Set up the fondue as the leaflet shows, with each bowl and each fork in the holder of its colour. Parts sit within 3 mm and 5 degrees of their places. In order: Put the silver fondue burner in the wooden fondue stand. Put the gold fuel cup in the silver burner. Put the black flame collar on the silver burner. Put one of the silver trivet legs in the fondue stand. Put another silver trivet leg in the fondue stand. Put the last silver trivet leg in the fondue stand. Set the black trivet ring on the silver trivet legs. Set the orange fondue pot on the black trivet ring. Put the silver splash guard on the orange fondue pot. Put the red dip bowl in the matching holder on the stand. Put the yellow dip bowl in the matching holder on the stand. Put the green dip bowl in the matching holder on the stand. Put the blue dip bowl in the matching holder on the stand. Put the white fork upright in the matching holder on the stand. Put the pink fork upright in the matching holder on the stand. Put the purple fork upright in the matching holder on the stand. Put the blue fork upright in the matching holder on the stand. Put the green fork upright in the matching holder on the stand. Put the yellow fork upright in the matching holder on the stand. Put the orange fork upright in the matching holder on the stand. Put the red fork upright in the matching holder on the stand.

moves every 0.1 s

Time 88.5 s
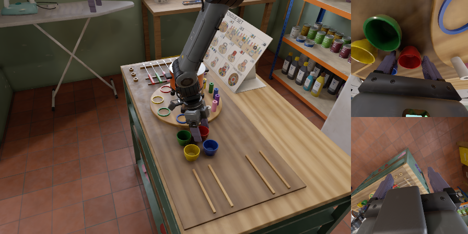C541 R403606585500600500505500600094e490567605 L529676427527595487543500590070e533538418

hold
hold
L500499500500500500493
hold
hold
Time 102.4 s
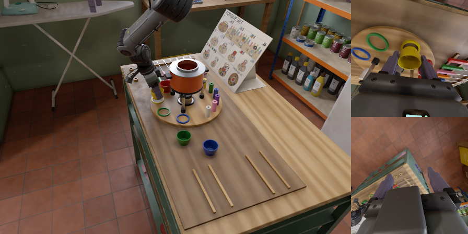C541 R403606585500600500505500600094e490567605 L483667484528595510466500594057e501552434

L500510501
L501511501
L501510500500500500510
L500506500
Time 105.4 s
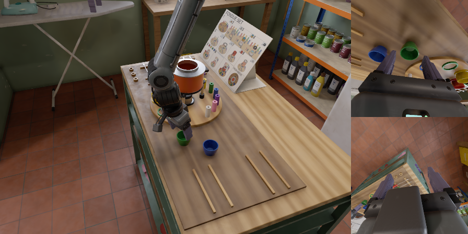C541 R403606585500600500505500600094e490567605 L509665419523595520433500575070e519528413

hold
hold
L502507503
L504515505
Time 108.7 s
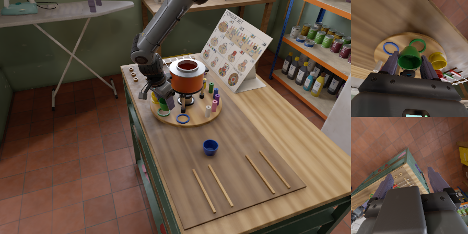C541 R402606585500600500505500600094e490567605 L493661458522595520433500574057e515534417

L491506519
L496513509
L499515503
L500513500
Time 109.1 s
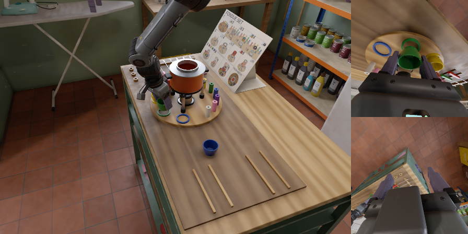C541 R403606585500600500505500600094e490567605 L491666462523595520433500574057e513540421

L500507500
hold
hold
L500505500
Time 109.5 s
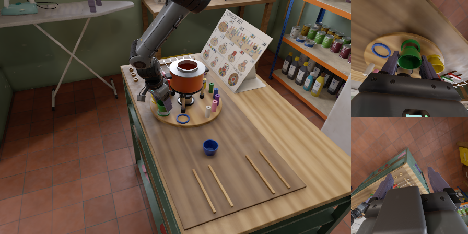C541 R403606585500600500505500600094e490567605 L491667462522595520433500574057e513542422

L499510500
L499511501
L499510500500500500510
L500506499500500500509
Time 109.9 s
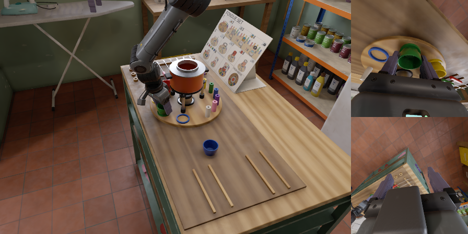C541 R403606585500600500505500600094e490567605 L491672462523595520433500574057e512545424

hold
hold
hold
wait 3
L498490498
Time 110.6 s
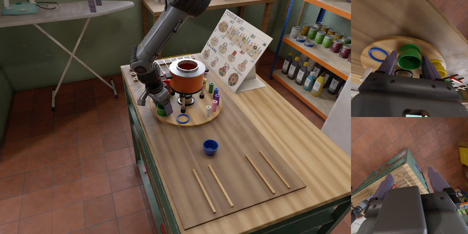C541 R403606585500600500505500600094e490567605 L491672462523595520433500574066e512545424

L496481496
L495479494
L498482493500501500504
L507488488500503500500
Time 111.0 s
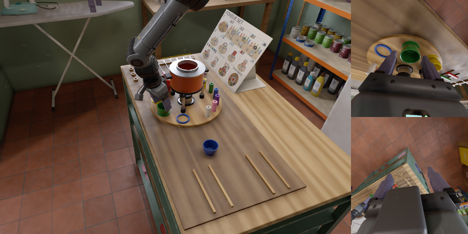C541 R403606585500600500505500600094e490567605 L490664460522595520433500574066e513539420

L515494480500504500500
L524498471500506500500
L531500463500508500500
L536501457500509500500
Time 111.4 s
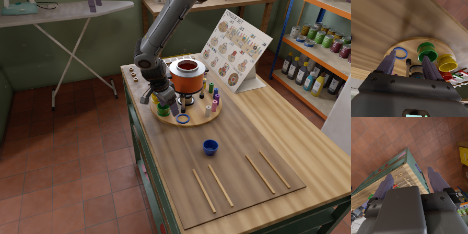C541 R403606585500600500505500600094e490567605 L499662448524595517440500580070e516532415

L538502454500510500500
L540503453500510500500
L539503454500510500500
L538503454500510500500
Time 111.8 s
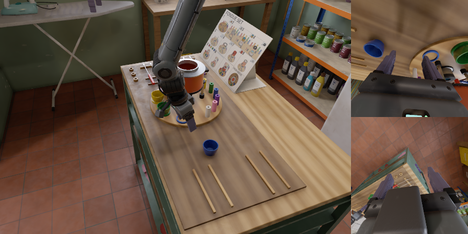C541 R403606585500600500505500600094e490567605 L517663427527595514453500588070e521525412

L536503456500509500500
L531503464500508500500
L524502472500506500500
L515502481500504500500
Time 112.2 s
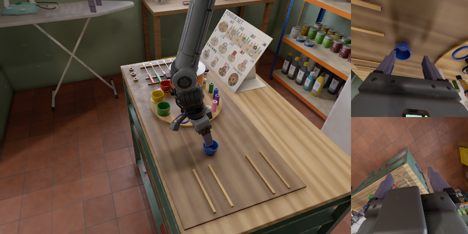C541 R403606585500600500505500600094e490567605 L530665411528595511464500593070e524524411

L509501488500503500500
L505500495
hold
hold
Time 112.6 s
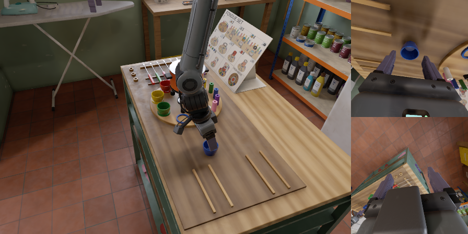C541 R403606585500600500505500600094e490567605 L533665408528595510467500594070e524524411

hold
L502508501
L504516502
L505519504
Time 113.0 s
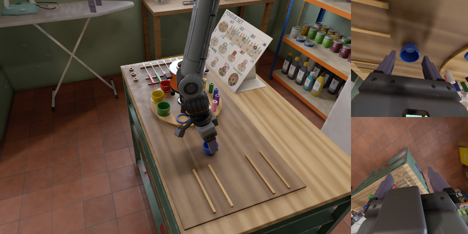C541 R403606585500600500505500600094e490567605 L534669408528595510467500594070e524528413

L505518503
L504517502
L504515502
L502509501
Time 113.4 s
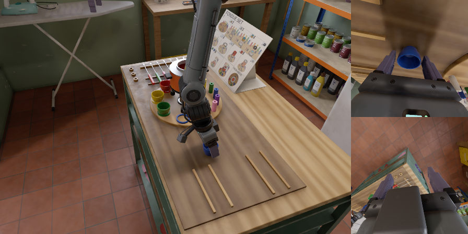C541 R403606585500600500505500600094e490567605 L536676409528595510467500594070e525535416

hold
hold
L500499500500500500493
hold
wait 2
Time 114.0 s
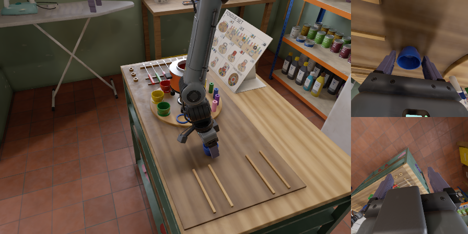C541 R403606585500600500505500600094e490567605 L536676409528595510467500594070e525536417

hold
L500500500499500500493
hold
L500500500500500500493
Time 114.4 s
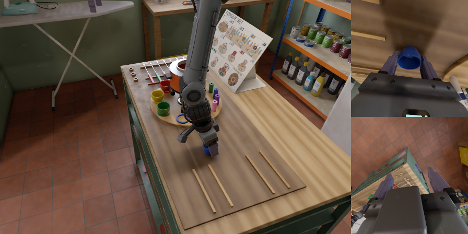C541 R403606585500600500505500600094e490567605 L536676409528595509467501594058e525536417

hold
hold
hold
hold
L500490500
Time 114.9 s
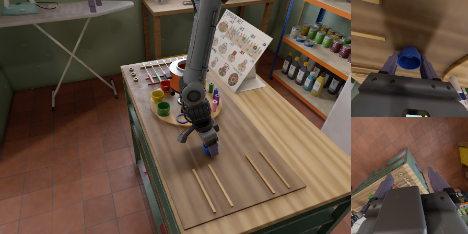C541 R403606585500600500505500600094e490567605 L536676410528595510467500594057e525536417

L499481500
L497480503500497500500
L495484511501494500500
L489486522501489500500
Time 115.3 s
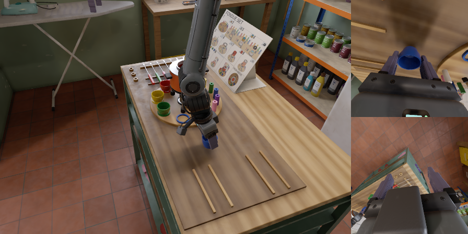C541 R403606585500600500505500600094e490567605 L534668413527595512461500592057e525527413

L482485531500484500500
L476483541500478500500
L473482548500474500500
L471482549500474500500
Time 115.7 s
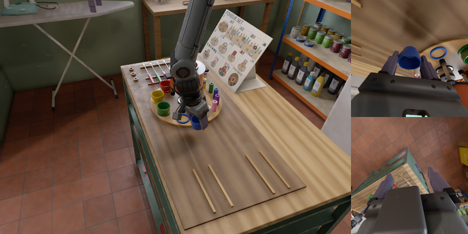C541 R403606585500600500505500600094e490567605 L523660431522596520432501573057e524521410

L472483547501475500500
L475487541501478500500
L480493534500481500500
L485501525500486500500
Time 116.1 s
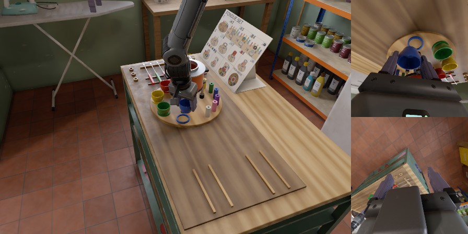C541 R402606585500600500505500600094e490567605 L513656448515595526413500548057e523519410

L491509516501491500500
L495519508e498520507
L498525503500499500500
L499522501
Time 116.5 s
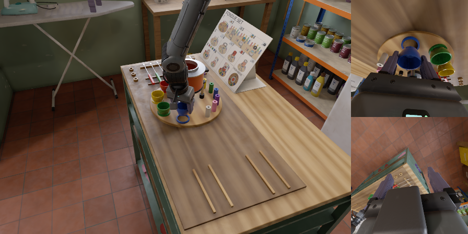C541 R403606585500600500505500600094e490567605 L511663451513595527410500543057e523527412

L501515500
L500507499
hold
hold
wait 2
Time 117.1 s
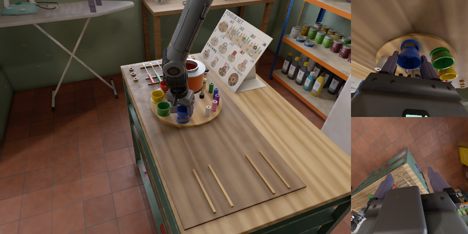C541 R403606585500600500505500600094e490567605 L511667451513595527410500543057e523530414

L500505499
L500510499
L500511500
L500509500500500500510
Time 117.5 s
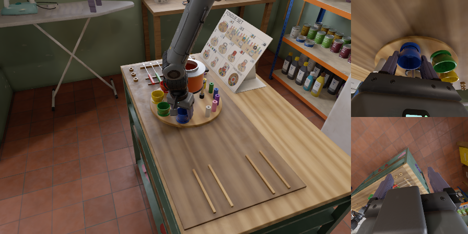C541 R403606585500600500505500600094e490567605 L511670451513595527410500543057e523533416

L500505499500500500509
hold
hold
hold
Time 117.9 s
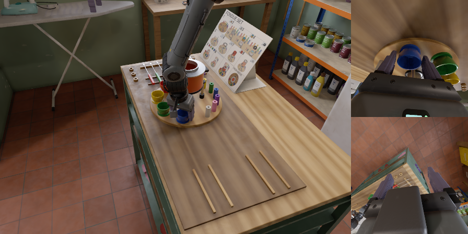C541 R403606585500600500505500600094e490567605 L511672451513595527410500543067e523535416

hold
hold
hold
L499490498
L497480495
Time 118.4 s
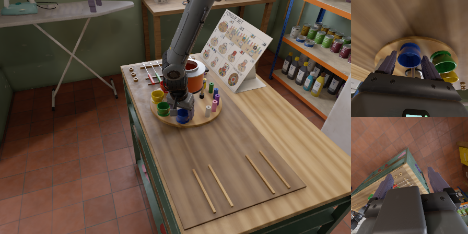C541 R403606585500600500505500600094e490567605 L511669450513595527410500543066e523533415

L495478493
L492482497500501501493
L483488506500503503500
L473494513500507504500
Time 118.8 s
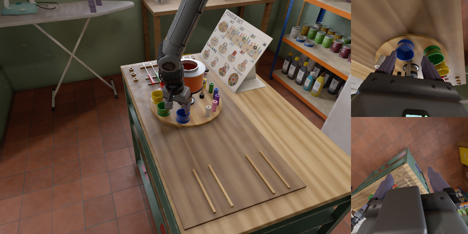C541 R403606585500600500505500600094e490567605 L505662451511596526412498547066e522526412

L462497523501511507500
L454497531501515509493
L451497536500518511493
L449498541501520513493
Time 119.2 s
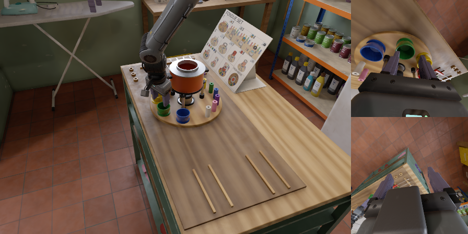C541 R402606585500600500505500600094e490567605 L485661465503597526427485566048e518532415

L452499544501521514493
L455500547501523514493
L460500550501524515493
L464501551501525516493
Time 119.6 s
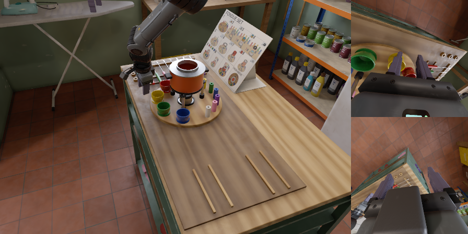C541 R402606585500600500505500600094e490567605 L466660486491596528460471587034e511542423

L473502551501525517493
L480502551501525517493
L490502551501526516493
L496501551501526516495
